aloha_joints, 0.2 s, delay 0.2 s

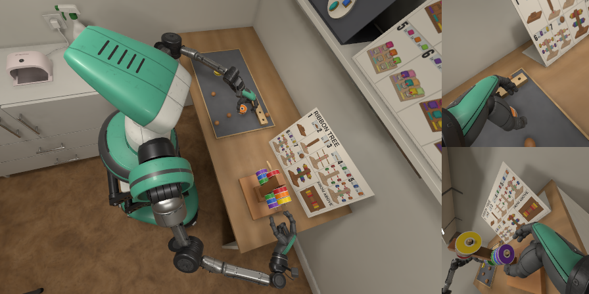R joints 10 44 26 74 124 -85 17, 466 -416 927, -2 100 4, 98 3 -20, 61, tips 15 9 124, 23 85 125, 6 85 125, -10 40 66, -22 39 59. L joints 76 59 -70 115 60 -60 53, 531 131 888, -5 -24 -97, -99 17 1, 61, tips 15 -9 124, 23 -85 125, 6 -84 126, -10 -40 66, -21 -39 60. Torso joints 202. Base. Camera 100 -411 1783, 24 37 -90, 95 -30 13
[1.333, 1.030, -1.222, 2.014, 1.055, -1.048, 0.930, 0.63, 0.015, -0.009, 0.124, 0.023, -0.085, 0.125, 0.006, -0.084, 0.126, -0.010, -0.040, 0.066, -0.021, -0.039, 0.060, 0.176, 0.775, 0.452, 1.297, 2.157, -1.479, 0.297, 0.64, 0.015, 0.009, 0.124, 0.023, 0.085, 0.125, 0.006, 0.085, 0.125, -0.010, 0.040, 0.066, -0.022, 0.039, 0.059, 0.202, 0.000, 0.000, 0.000]

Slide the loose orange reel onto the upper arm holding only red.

[1.371, 1.052, -1.303, 1.988, 0.948, -1.099, 0.813, 0.63, 0.015, -0.009, 0.124, 0.023, -0.084, 0.125, 0.006, -0.085, 0.126, -0.010, -0.041, 0.065, -0.021, -0.039, 0.060, 0.176, 0.775, 0.451, 1.295, 2.157, -1.480, 0.296, 0.64, 0.015, 0.009, 0.124, 0.023, 0.085, 0.125, 0.006, 0.084, 0.125, -0.010, 0.040, 0.066, -0.021, 0.039, 0.059, 0.202, 0.000, 0.000, 0.000]
